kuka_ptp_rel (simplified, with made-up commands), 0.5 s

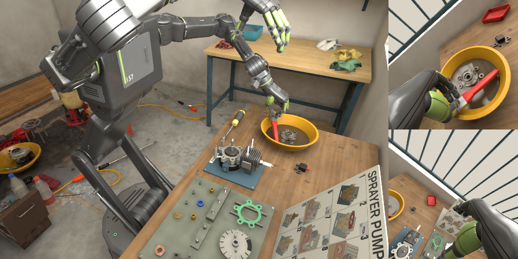R joints 121 13 -80 81 -97 97 -113, 497 6 1284, 0 0 -100, 100 0 0, 96, tips 15 -12 123, 21 106 124, 4 106 125, -13 107 122, -28 104 102. L joints 81 64 -101 106 43 -53 69, 525 319 897, 3 0 -100, -99 -14 -3, 0, tips 16 -39 121, 22 -54 122, 3 -54 122, -10 -43 56, -22 -42 51. Torso joints 449. Base. Camera 662 -599 1476, -40 69 -60, 87 49 -2

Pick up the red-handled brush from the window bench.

L: PTP_REL {A1 -0.92, A2 -0.32, A3 -0.16, A4 -0.67, A5 -0.84, A6 0.58, A7 0.40}
L: SET_thumb({thumb_x -5.1, thumb_y 29.7, thumb_z 20.5})
L: SET_index({index_x 3.0, index_y -12.6, index_z 8.7})
L: SET_middle({middle_x 0.7, middle_y -12.2, middle_z 12.2})
L: SET_ring({ring_x 0.2, ring_y 2.4, ring_z 10.2})
L: SET_little({little_x 0.5, little_y 2.6, little_z 8.7})
